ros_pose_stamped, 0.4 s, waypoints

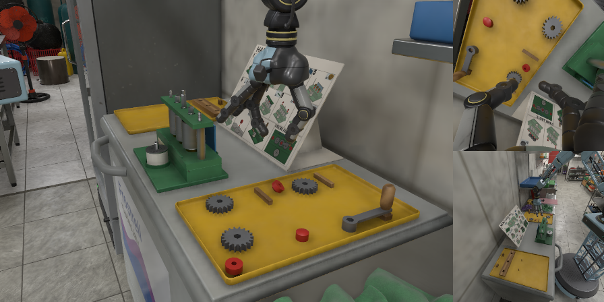R 540 -476 1016, 0 0 -100, -18 98 0, 41, tips 0 -33 176, 30 125 157, 0 31 178, -30 125 157. Base. Camera -67 -924 1286, 65 65 -39, 70 -71 0
pose: {position: {x: 0.5396, y: -0.4764, z: 1.0157}, orientation: {x: -0.090, y: 0.996, z: 0.000, w: 0.002}}
gripper: {position: 0.0406}
thumb: {thumb_x: 0.0000, thumb_y: -0.0331, thumb_z: 0.1758}
index: {index_x: 0.0303, index_y: 0.1249, index_z: 0.1567}
middle: {middle_x: 0.0000, middle_y: 0.0308, middle_z: 0.1778}
ring: {ring_x: -0.0303, ring_y: 0.1247, ring_z: 0.1570}
base: {forward: 0.0000, left: 0.0000, turn_left: 0.000}

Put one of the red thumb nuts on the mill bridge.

pose: {position: {x: 0.5420, y: -0.4803, z: 1.0056}, orientation: {x: 0.246, y: 0.969, z: 0.000, w: -0.004}}
gripper: {position: 0.0412}
thumb: {thumb_x: 0.0000, thumb_y: -0.0333, thumb_z: 0.1757}
index: {index_x: 0.0303, index_y: 0.1248, index_z: 0.1568}
middle: {middle_x: 0.0000, middle_y: 0.0306, middle_z: 0.1777}
ring: {ring_x: -0.0303, ring_y: 0.1240, ring_z: 0.1574}
